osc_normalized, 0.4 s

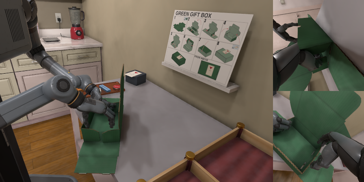R 426 -43 102, 7 9 -99, 96 26 9, 75, tips 16 1 123, 28 93 124, 6 93 124, -17 94 121. L 449 168 37, 87 7 -49, -7 100 1, 0, tips 18 -39 122, 24 -53 125, 6 -52 124, -13 -50 121. Base. Camera 559 -601 529, 2 89 -45, 100 0 4

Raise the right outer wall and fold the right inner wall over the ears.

[-0.031, -0.207, 0.020, 0.079, -0.101, 0.426, -0.57, 0.000, 0.000, 0.000, 0.000, 0.000, 0.000, 0.000, 0.000, 0.000, 0.000, 0.000, 0.000, 0.000, 0.000, 0.000, 0.000, 0.000, 0.000, 1.00, 0.000, 0.000, 0.000, 0.000, 0.000, 0.000, 0.000, 0.000, 0.000, 0.000, 0.000, 0.000, 0.000, 0.000, 0.000]
